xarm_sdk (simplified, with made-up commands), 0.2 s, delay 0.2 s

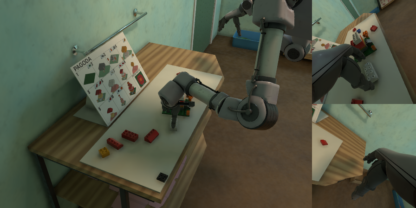R 401 -303 993, 1 -10 -100, 100 1 1, 96, tips 15 -12 123, 26 105 124, 5 106 125, -16 106 122, -40 102 103. L 309 313 815, 0 0 -100, -56 83 0, 79, tips 15 0 124, 25 -93 125, 5 -95 125, -11 -40 66, -27 -38 59. Base. Camera -239 1089 1583, 52 -62 -59, -77 -64 0
right.set_servo_cartesian([400.8, -303.1, 992.5, 179.6, 5.6, 90.6])
right.set_gripper_position(850)
right.move_thumb(15.0, -12.1, 123.0)
right.move_index(25.9, 105.5, 124.4)
right.move_middle(5.0, 106.4, 125.3)
right.move_ring(-16.1, 106.2, 121.7)
right.move_little(-39.7, 102.0, 103.2)
left.set_servo_cartesian([309.4, 312.6, 814.8, -180.0, 0.1, -146.1])
left.set_gripper_position(701)
left.move_thumb(14.9, 0.5, 124.4)
left.move_index(24.7, -92.9, 125.1)
left.move_middle(5.0, -94.5, 125.3)
left.move_ring(-11.3, -40.0, 65.7)
left.move_little(-27.1, -37.6, 59.1)
base.move(0.0, 0.0, 0.0)

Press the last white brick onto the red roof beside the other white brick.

right.set_servo_cartesian([400.8, -303.2, 992.5, 179.6, 5.6, 90.6])
right.move_thumb(15.0, -12.0, 123.1)
right.move_index(25.9, 105.4, 124.4)
right.move_ring(-16.1, 106.2, 121.8)
left.set_servo_cartesian([309.4, 312.5, 810.3, -180.0, 0.1, -146.1])
left.set_gripper_position(690)
left.move_thumb(14.9, -1.2, 124.1)
left.move_index(24.7, -92.3, 125.1)
left.move_middle(5.0, -92.7, 125.3)
left.move_ring(-11.3, -40.0, 65.8)
left.move_little(-27.4, -37.6, 58.4)
base.move(0.0, 0.1, 0.0)
